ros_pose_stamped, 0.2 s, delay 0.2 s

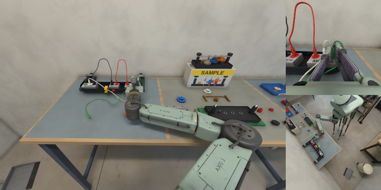R 834 39 82, 100 -1 -5, 0 -100 3, 9. Base. Head 0 38. Camera 241 0 442, 79 0 -61, 0 -100 0
pose: {position: {x: 0.8339, y: 0.0387, z: 0.0816}, orientation: {x: 0.723, y: 0.010, z: 0.691, w: 0.013}}
gripper: {position: 0.0087}
base: {forward: 0.0000, left: 0.0000, turn_left: 0.000}
head: {pan: -0.001, tilt: 0.661}

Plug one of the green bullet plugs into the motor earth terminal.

pose: {position: {x: 0.8351, y: 0.0385, z: 0.0742}, orientation: {x: 0.733, y: 0.009, z: 0.680, w: 0.012}}
gripper: {position: 0.0000}
